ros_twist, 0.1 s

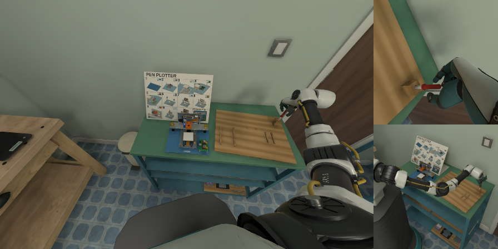R 460 -732 124, 0 -33 -94, 100 0 0, 14, tips 15 26 124, 15 67 126, 6 43 74, -10 40 66, -21 39 60. Base. Head -15 48. Camera 82 -28 655, 62 -17 -76, -26 -97 0

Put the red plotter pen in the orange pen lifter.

twist: {linear: {x: 0.000, y: 0.000, z: 0.000}, angular: {x: 0.00, y: 0.00, z: 0.00}}
gripper: {position: 0.014}
thumb: {thumb_x: 0.000, thumb_y: 0.000, thumb_z: 0.000}
index: {index_x: 0.000, index_y: 0.000, index_z: 0.000}
middle: {middle_x: 0.000, middle_y: 0.000, middle_z: 0.000}
ring: {ring_x: 0.000, ring_y: 0.000, ring_z: 0.000}
little: {little_x: 0.000, little_y: 0.000, little_z: 0.000}
cmd_vel: {linear: {x: 0.000, y: 0.000}, angular: {z: 0.00}}
head: {pan: 0.00, tilt: 0.00}
